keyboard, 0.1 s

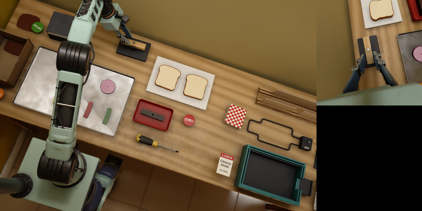R -4 1231 642, 43 90 -12, -22 -3 -97, 28. Base. Camera 1327, 11 96 25, 99 -11 0

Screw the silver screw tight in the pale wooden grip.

> d4 r7 s2 k1 q7 j4 x1
